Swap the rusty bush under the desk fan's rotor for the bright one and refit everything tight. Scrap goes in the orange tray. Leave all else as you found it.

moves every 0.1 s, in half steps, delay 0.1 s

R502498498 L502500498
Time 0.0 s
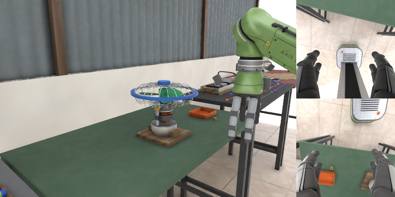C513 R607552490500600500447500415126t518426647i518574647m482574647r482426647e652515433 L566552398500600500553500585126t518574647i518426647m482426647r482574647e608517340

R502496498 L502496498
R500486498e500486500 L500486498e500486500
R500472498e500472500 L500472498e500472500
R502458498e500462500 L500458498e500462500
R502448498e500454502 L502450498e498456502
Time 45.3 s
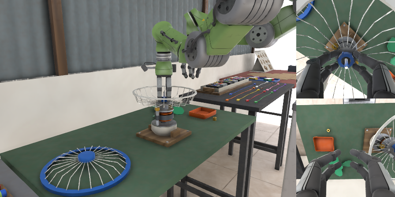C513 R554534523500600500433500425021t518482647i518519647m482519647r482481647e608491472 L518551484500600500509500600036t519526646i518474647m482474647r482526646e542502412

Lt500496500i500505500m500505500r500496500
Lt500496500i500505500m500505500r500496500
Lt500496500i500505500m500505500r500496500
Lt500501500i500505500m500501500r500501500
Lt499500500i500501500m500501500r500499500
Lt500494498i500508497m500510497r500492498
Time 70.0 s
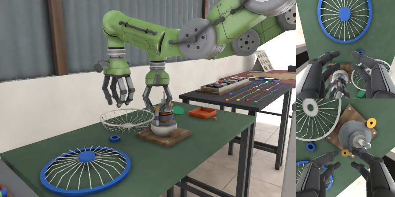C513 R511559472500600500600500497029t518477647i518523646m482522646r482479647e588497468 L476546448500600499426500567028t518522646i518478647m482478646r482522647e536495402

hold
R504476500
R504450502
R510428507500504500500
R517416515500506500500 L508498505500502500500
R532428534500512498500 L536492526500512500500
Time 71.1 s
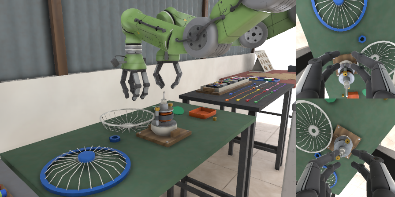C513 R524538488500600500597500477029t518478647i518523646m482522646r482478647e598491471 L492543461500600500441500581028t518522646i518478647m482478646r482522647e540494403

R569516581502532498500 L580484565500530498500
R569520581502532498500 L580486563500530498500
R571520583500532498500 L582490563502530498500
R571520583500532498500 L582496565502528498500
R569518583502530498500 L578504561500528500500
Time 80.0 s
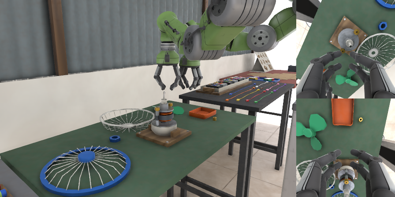C513 R549547519500600500575500434021t518482647i518520646m482519646r482482647e609494471 L521540491500600501402500518019t518517646i518483646m482483646r482516646e541497419

R433512424t500506498i500493498m500493498r500508498e490510501 L443506424500554500500t500495498i500508498m500508498r500492497e501484446
R433512424t500499500i500498500m500499500r500500501 L446528428500552500500t500500501i500500501m500500501r500502501
R435512428t500498501i500500501r500498501 L456546437498546502500
R438514430t500497501 L461564447498538502500
R453520445 L472566464500526502500r500502500
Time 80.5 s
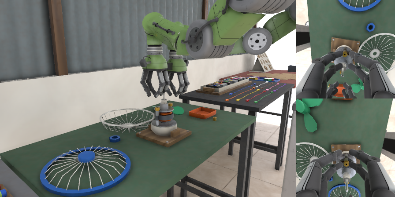C513 R530550499501600501575500434017t518483646i518517646m482516646r482484647e603497472 L508546473500600500420500560016t518517647i518484647m482484646r482516647e542495406

R476532472 L489558481500514502500i500499500
R495536492 L500542494
R502528498 L502528498
R502516506 L502516506
R499506520 L499506518
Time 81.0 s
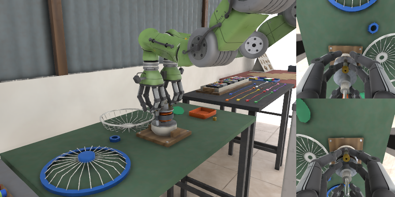C513 R525558493500600500575500434018t518483647i518517647m482516646r482483647e599500471 L505559469500600500426500567018t518517647i518483647m482484647r482517646e543500402

R504502528 L504500526
R516500531 L516498529
R528500528 L526498526m500503499
R533500518m500490498 L533498516m500507498
R526498502m500490498 L528498500m500508498
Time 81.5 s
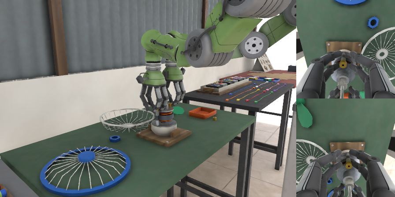C513 R528559499500600500575500434018t518483647i518517647m482522648r482483647e600500472 L508559475499600500426500567018t518517647i518483647m482478648r482517646e541501406

R517498483m500495499 L523496487m500508498
R504498472m500499500 L507496478m500507498
R490500469m500502500 L492498471r500499500
R478500475 L478500473m500499500r500496499
R471500482r500504499 L471500482m500497501r500493499
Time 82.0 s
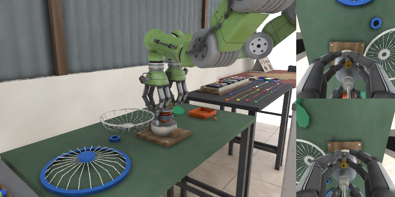C513 R529559495500600500575500433018t518483647i518517647m482516646r482479648e603501471 L509559471499600500426499567018t518517647i518483647m482487646r482523648e544501402

R474498498500500500500r500506498 L474500496r500492498
R485498517r500502499 L485498515r500496499
R502498528 L502498528m500499500r500499500
R518500531 L518498531r500501500
R528500528m500495499 L530498526
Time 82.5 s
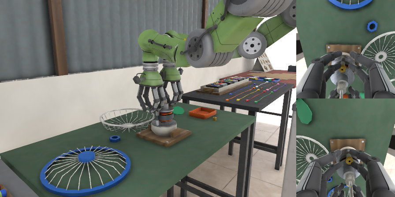C513 R525558496500600500575500434018t518483647i518517647m482523648r482484646e598500472 L505559472500600500426500567018t518517647i518483647m482479648r482516647e541501405

R533500518m500490498 L533498516m500506499
R528498502m500490498 L526498500m500507498
R517500481m500496499 L515500481m500503499
R502500468m500500501 L500498468m500501500
R486498465m500501500 L486498465m500499500
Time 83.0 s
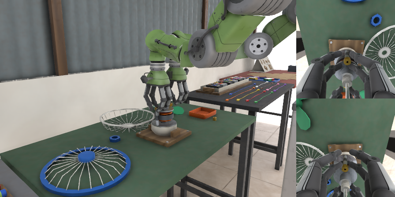C513 R531559497500600500575500433018t518483647i518517647m482515646r482484646e604501471 L511559473500600500426500567018t518517647i518483647m482484646r482517646e543501404

R476498472m500501500 L476500470
R471500484 L471502482r500492498
R476498500r500506499 L476500500r500492498
R485498517r500502500 L487498519
R500498528 L502500528r500499500
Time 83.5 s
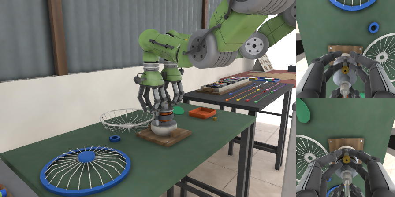C513 R525558495500600500575500433018t518483647i518517647m482517647r482484646e598500472 L504559471500600500426500567018t518517647i518483647m482483646r482516646e542501404

R518500531r500499500 L516500531500500500500r500501501
R530500530 L528498526m500503500
R533500518m500491498 L533498516m500507499r500501500
R526500502m500490498 L526498500m500507499
R517500481m500496499 L515498481m500502500
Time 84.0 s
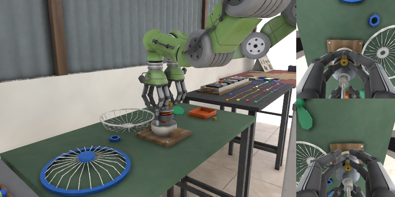C513 R530559499500600500575500433018t518483647i518517647m482518647r482483646e601501472 L510559475500600500426500567018t518517647i518483647m482482647r482517647e542501406

R508498474m500499500 L508498474
Rm500501500 Lm500499500
L501500492
Rr500502500 Lr500496499
Rm500501500
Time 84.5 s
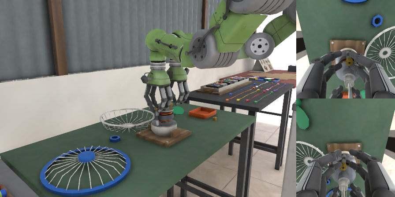C513 R532558497500600500575500433018t518483647i518517647m482516646r482481647e604501471 L511559473500600500426500567018t518517647i518483647m482483647r482520647e544501402

R495500490 L493500488r500495499
R483500477r500502500 L481500477r500495499
R476498474r500503499 L474502472r500493498
R471498482 L471502480r500490498
R476498498r500506498 L476500498r500490497
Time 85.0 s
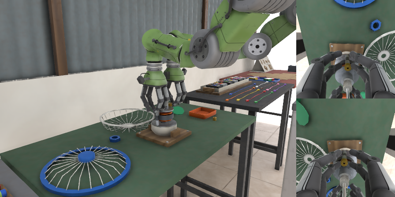C513 R528559494500600500575500433018t518483647i518517647m482517646r482481647e602501471 L507559470500600500426500567018t518517647i518483647m482483647r482520647e544501401

R485498517r500502499 L487498517r500496499
R500500530r500499500 L502500528r500502500
R518500533 L516498533
R530500528 L526498526r500503501
R533500518m500490498 L533498516m500507498
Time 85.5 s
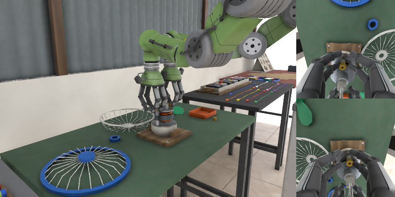C513 R527558498500600500575500434018t518483647i518517647m482525648r482484646e599501472 L506559474500600500426500567018t518517647i518483647m482477648r482516646e541501406

R526498500m500489498 L528498500m500508498
R517500481m500496499 L517500479m500503499
R502500468m500499500 L500500468m500500501
R486498465m500502500 L484498465m500499501
R476498472 L474500470m500499500
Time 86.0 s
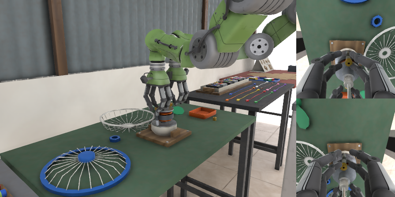C513 R531559496500600500575501433018t518483647i518517647m482515646r482480647e604501471 L510559472500600501426499567018t518517647i518483647m482484647r482522648e543501402

R469500484r500505499 L471502482r500493498
R476498500r500506499 L476500500r500491498
R487498517r500502500 L485498519r500496499
R502500528 L502498528r500499500
R516500531 L518498531r500501500
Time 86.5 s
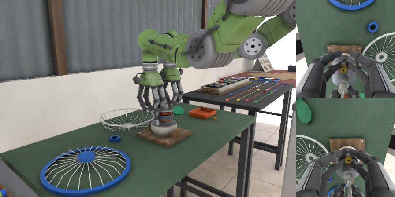C513 R525559495500600500575500434018t518483647i518517647m482519647r482484647e598501472 L504559471500600500426500567018t518517647i518483647m482482647r482516646e542501404

R528500530 L528498526
R533500518m500490498 L533498516m500507499
R528498502m500489498 L526498500m500507499
R517498481m500496499 L515500481m500503500
R500498468m500500501 L502500468m500500499
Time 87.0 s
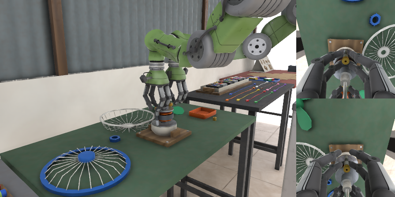C513 R531558498500600500575500433018t518483647i518517647m482515646r482483647e604501471 L511559474500600500426500567018t518517647i518483647m482484647r482517647e543502404

R486500465m500502501 L486500463m500499500
R476498472 L474500470
R471498484 L471502482r500492498
R476500500r500505498 L476500500r500491498
R487500517r500502499 L485498519r500497499
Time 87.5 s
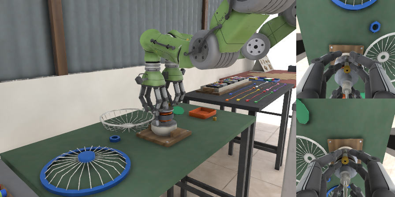C513 R526558493500600500575500433018t518483647i518517647m482517647r482482647e601501471 L506559469500600500426500567018t518517647i518483647m482483647r482518647e543502401

R502500528 L502498528
R516498531 L518500531r500501500
R528498528m500495498 L528498526
R533500518m500490497 L533498516m500507498
R528500502m500490497 L528498500m500508498
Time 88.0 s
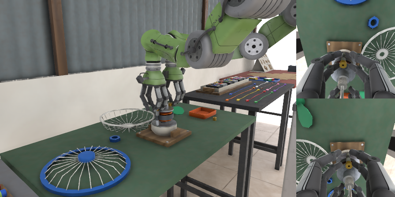C513 R529558499500600500575500434018t518483647i518517647m482522648r482484646e600501472 L508559475500600500426500567018t518517647i518483647m482479648r482516646e541501406

R517500481m500496499 L517500481m500503499
R500498470m500500501 L500498468m500501500
R486498465m500502501 L484498465m500499501
R476498472 L474500470
R469498482r500504499 L471502482m500499500
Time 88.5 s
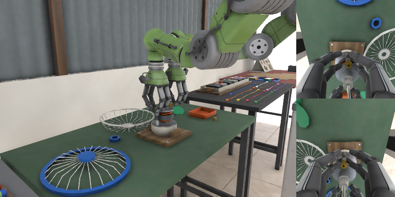C513 R529559494500600500574500433018t518483647i518517647m482517647r482479647e602502471 L508559470500600500426500567018t518517647i518483647m482483647r482523648e544502401

R474498500r500505499 L476500500r500492498
R487500517 L487498517r500497500
R502500528 L502500528r500499500
R518498531r500499500 L518500531r500501500
R530498530m500496499r500499500 L528498526
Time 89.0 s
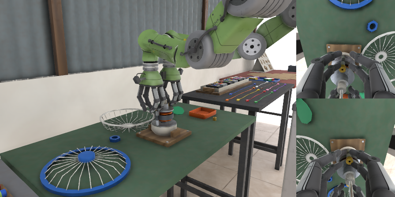C513 R525558496500600499575500434018t518483647i518517647m482523648r482484646e598501472 L505559472500600500426500567018t518517647i518483647m482478648r482516647e541502405

R533500518m500491498 L533498516m500507499
R526500500m500490497 L528498500m500507498
R515500481m500496499 L517498481m500503499
R508498476m500499500 L506498474m500500499
R503498484m500501500 Lm500499500
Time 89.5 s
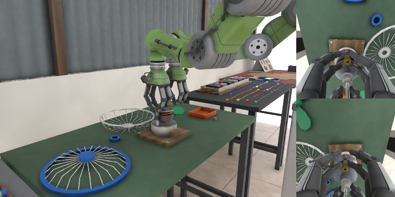C513 R531559497500600500575500434018t518483647i518517647m482516646r482483646e603502471 L511559473500600500426500567018t518517647i518483647m482484646r482517646e543502404

Rm500501500
Rr500502500
Lr500496500
R495498490 L495500488r500495500
R483498477r500502500 L484500475r500495499
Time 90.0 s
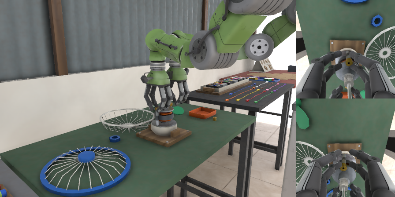C513 R531559497500600500575500433018t518483647i518517647m482517646r482482647e604502471 L511559473500600500426500567018t518517647i518483647m482483646r482520647e543502403

R476500474r500503499 L474502472r500493498
R471500482 L471504480r500490497
R476498498r500506498 L476502498r500490497
R487498517r500502499 L485498517r500496499
R502500530r500499500 L502498528r500502501
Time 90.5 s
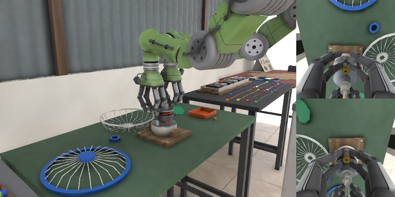C513 R525558494500600500575500434018t518483647i518517647m482517646r482484646e598501472 L504559470500600500426500567018t518517647i518483647m482483646r482513646e542502404

R516500533 L518498531
R528500528 L528498526
R533498518m500490498 L533498516m500506499r500502500
R528498502m500489498 L528498500m500507499
R517500481m500495499 L517500481m500503500
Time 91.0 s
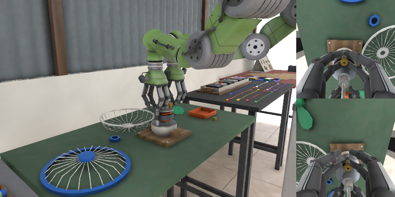C513 R530558499500600500575500434018t518483647i518517647m482518647r482483646e601501472 L510559475500600500426500567018t518517647i518483647m482482647r482516647e542502406

R502500468m500499500 L500500468m500501500
R486498465m500502500 L484498465m500499500
R476498472 L474500472r500497499
R471500484r500505499 L471502484r500492498
R474500500r500506499 L476500498r500491498
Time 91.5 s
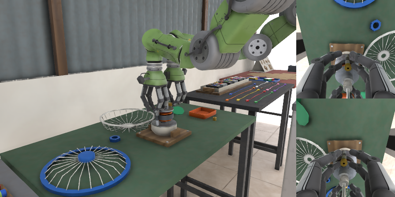C513 R528559493500600500575500433018t518483647i518517647m482516646r482480647e602502471 L507559470500600500426500567018t518517647i518483647m482483647r482521647e544502401

R485498517r500502500 L485498517r500497499
R502498528 L502498528
R518500531 L518498531r500501500
R530500528 L530498526
R533500518m500490498 L533498516m500507499
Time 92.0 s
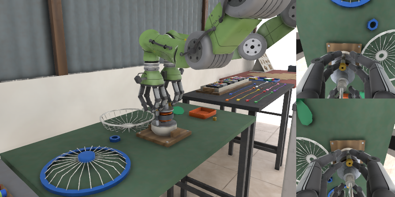C513 R527558497500600500575500434018t518483647i518517647m482525648r482483647e599502472 L506559474500600500426500567018t518517647i518483647m482477648r482516646e541502405

R528500502m500490498 L526498500m500507498
R517498483m500496499 L517500481m500503500
R502498470m500499500 L502498470m500500499
R486498465m500501500 L486498465m500499500
R476498472 L474500470
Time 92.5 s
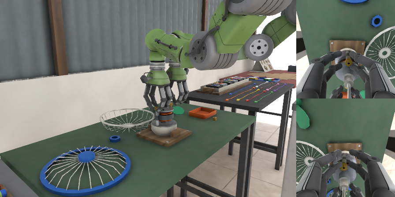C513 R531558496500600500575500433018t518483647i518517647m482515646r482481647e604502471 L510559472500600501426500567018t518517647i518483647m482484646r482522648e543502403

R471500482 L469502482
R474500498m500501500r500505498 L476502498r500492498
R485498517r500502499 L487500517
R502500528 L500498530r500499500
R518500531 L516498531
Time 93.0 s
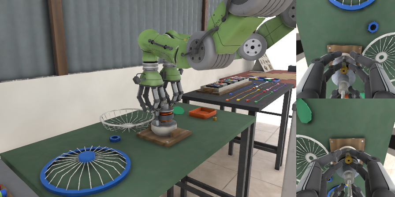C513 R525558495500600500575500434018t518483647i518517647m482519647r482483646e598502472 L504559471500600500426500567018t518517647i518483647m482483647r482516646e542502404

R530500530 L530498526
R533500520m500491498 L533498516m500507499
R526500502m500490498 L528498500m500508498r500501500
R517500481m500496499 L517500481m500503499
R502498468m500499500 L500498468m500500499
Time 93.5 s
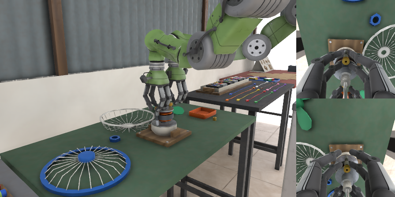C513 R531559499500600500575500433018t518483647i518517647m482516646r482483646e602502472 L511559475500600500426500567018t518517647i518483647m482484646r482517646e542502405

R486498465m500501500 L484498463m500499500
R476498472 L474500472
R471498482 L471502484r500492499
R474498500r500505499 L476500500r500491498
R485500519 L487498517r500497500
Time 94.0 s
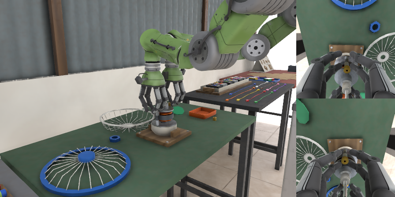C513 R525558493500600500575500433018t518483647i518517647m482516646r482483646e599502472 L505559469500600500426500567018t518517647i518483647m482484646r482517647e543502402

R502500528 L502498528
R518498531r500499500 L518500531r500501500
R530500528r500499500 L528498526
R533500518m500490498 L533498516m500506499
R528500502m500490498 L528498500m500507499
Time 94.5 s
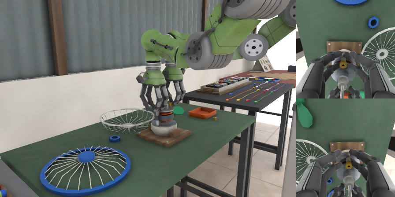C513 R528558499500600500575500434018t518483647i518517647m482522647r482483646e600502472 L508559475500600500426500567018t518517647i518483647m482480647r482516647e541502406

R517500483m500496499 L517500481m500503500
R508498476m500500501 L506498476m500501500
Rm500501500 Lm500499500
R501498492m500501500 L501500492
Rm500501500
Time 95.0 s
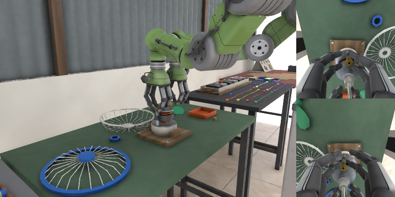C513 R532558497500600500575500433018t518483647i518517647m482516647r482482647e604502471 L511559473500600501426500567018t518517647i518483647m482484647r482520647e543503403

Rr500502500 Lr500496499
R495500490 L493500488
R483500479r500503500 L482500475r500495499
R476498474 L474502472r500494498
R471498482 L471502480r500490497
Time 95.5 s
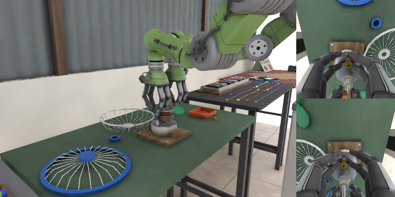C513 R528558494500600500575500433018t518483647i518517647m482517647r482479648e602502471 L508559470500600500426500567018t518517647i518483647m482483647r482522648e544503401

R476498498r500506498 L476500498r500490497
R485498517r500502499 L485498517r500496499
R500500528r500499500 L502500530r500502501
R518500533 L518500533
R530500530m500496499 L528498526r500503501
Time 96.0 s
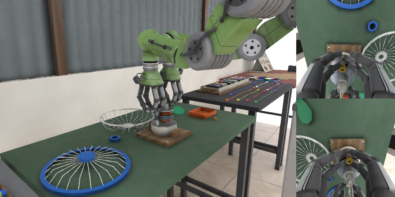C513 R525558496500600499575500434018t518483647i518517647m482523648r482484646e598502472 L505559472500600500426500567018t518517647i518483647m482479648r482515646e541502405

R533500518m500490498 L533498514m500507499
R526500500m500490497 L526498498m500508498
R517500481m500496499 L515498481m500503499
R502498468m500499500 L500498470m500500499
R486496465m500501501 L486500465m500499500
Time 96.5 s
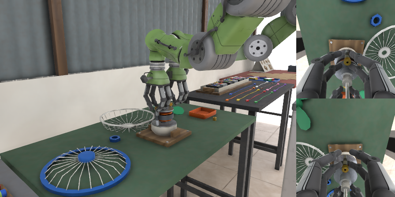C513 R531559497500600500575500433018t518483647i518517647m482515646r482483647e603502471 L511559473500600500426500567018t518517647i518483647m482484646r482517647e543503404

R476498472 L476502470
R471500484m500501500r500505499 L471502482r500493498
R476500500r500506498 L476500500r500491498
R485498517r500502499 L487498519r500496499
R500498528 L502498528r500499500
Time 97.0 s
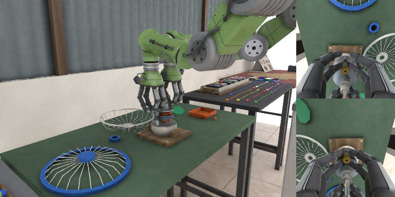C513 R525558494500600500575500434018t518483647i518517647m482517647r482484646e599502472 L505559470500600500426500567018t518517647i518483647m482483646r482516646e543503402

R518500531 L516498531r500501500
R530500528 L528498526
R533500518m500490498 L533498516m500507499
R526500502m500490498 L528498500m500507498
R517500483m500496499 L517500481m500503499
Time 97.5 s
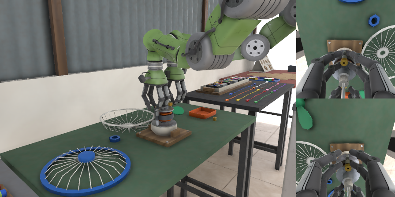C513 R530558499500600500575500433018t518483647i518517647m482518647r482484646e601502472 L510559475500600500426500567018t518517647i518483647m482482647r482517646e542503406

R502498468m500500499 L500500468m500500499
R486498463m500501500 L484498465m500499501
R476500472 L474500470m500499501
R471500484m500501501 L471502482r500493499
R476498500r500505499 L476500500r500492498
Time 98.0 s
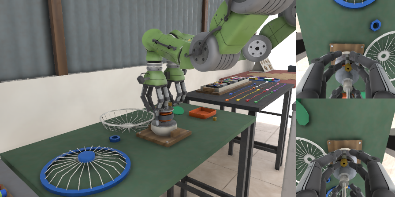C513 R528559493500600500575500433018t518483647i518517647m482516646r482481647e602503471 L507559469500600500426500567018t518517647i518483647m482483647r482521648e544503401

R487498517r500502500 L487498519r500496499
R502498528 L502498528r500499500
R518500531 L516498531r500501500
R528500530 L528498526
R533500518m500491497r500499500 L533498516m500507498
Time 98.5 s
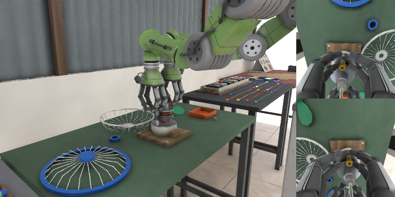C513 R527558498500600500575500434018t518483647i518517647m482525649r482484647e599502472 L506559474500600500426500567018t518517647i518483647m482477648r482516647e541503406

R526500502m500490497 L528498500m500508498
R517500481m500496499 L517500481m500503499
R502498468m500499500 L500500468m500500499
R486498465m500501501 L484498465m500499500
R476498472r500501500 L474500470
